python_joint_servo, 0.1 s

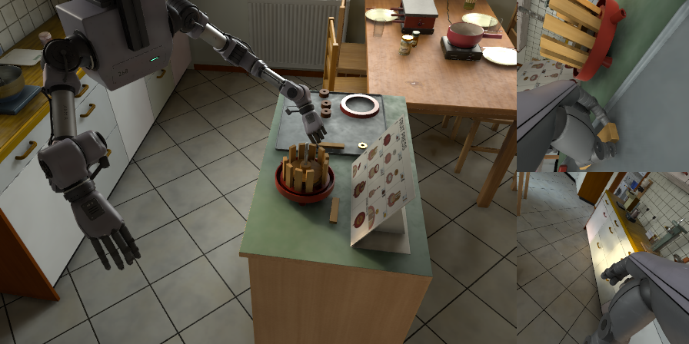R joints 41 28 99 29 -102 4, 593 -424 1182, 0 0 -100, 100 0 0, 96, tips 15 -12 123, 26 105 124, 5 106 125, -16 106 122, -40 102 103. L joints -10 46 82 80 -32 -82, 441 541 822, 39 27 -88, -68 72 -8, 12, tips 14 -28 125, 22 -66 126, 5 -44 74, -11 -40 66, -27 -38 60. Torso joints 784. Base. Camera 1247 -609 1929, -53 52 -67, 72 70 -3
right.servo_j([0.715, 0.495, 1.731, 0.506, -1.781, 0.077])
right.gripper.move(0.096)
right.move_thumb(0.015, -0.012, 0.123)
right.move_index(0.026, 0.105, 0.124)
right.move_middle(0.005, 0.106, 0.125)
right.move_ring(-0.016, 0.106, 0.122)
right.move_little(-0.040, 0.102, 0.103)
left.servo_j([-0.176, 0.803, 1.439, 1.395, -0.563, -1.431])
left.gripper.move(0.012)
left.move_thumb(0.014, -0.028, 0.125)
left.move_index(0.022, -0.066, 0.126)
left.move_middle(0.005, -0.044, 0.074)
left.move_ring(-0.011, -0.040, 0.066)
left.move_little(-0.027, -0.038, 0.060)
torso.move(0.784)
base.move(0.000, 0.000, 0.000)

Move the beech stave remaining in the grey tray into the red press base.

right.servo_j([0.717, 0.495, 1.731, 0.506, -1.782, 0.078])
left.servo_j([-0.185, 0.824, 1.463, 1.378, -0.566, -1.388])
left.gripper.move(0.007)
left.move_thumb(0.016, -0.032, 0.124)
left.move_index(0.022, -0.065, 0.125)
left.move_middle(0.005, -0.044, 0.072)
left.move_ring(-0.011, -0.040, 0.064)
left.move_little(-0.027, -0.038, 0.058)
